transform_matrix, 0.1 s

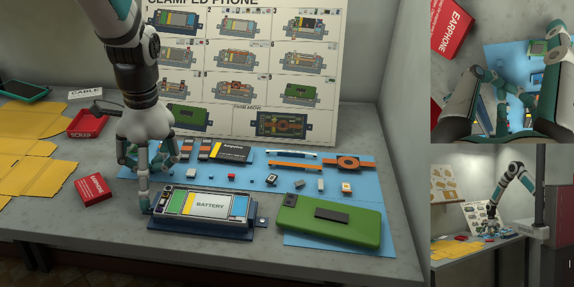R 573 102 10, 0 0 -100, 69 -72 0, 3, tips 0 -9 133, 102 -33 137, 7 8 133, -7 7 133, -104 -33 137. Base. Camera 81 -281 485, 74 37 -57, 42 -91 -4
matrix: 0.724 0.689 -0.002 0.573 0.689 -0.724 0.003 0.102 0.001 -0.003 -1.000 0.010; gripper: 0.003; thumb: 0.000 -0.009 0.133; index: 0.102 -0.033 0.137; middle: 0.007 0.008 0.133; ring: -0.007 0.007 0.133; little: -0.104 -0.033 0.137
base: 0.000 0.000 0.000

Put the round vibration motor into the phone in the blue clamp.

matrix: 0.724 0.689 -0.001 0.573 0.689 -0.724 0.003 0.101 0.001 -0.003 -1.000 0.023; gripper: 0.000; thumb: 0.000 -0.008 0.131; index: 0.103 -0.034 0.137; middle: 0.005 0.007 0.131; ring: -0.004 0.006 0.131; little: -0.103 -0.033 0.137
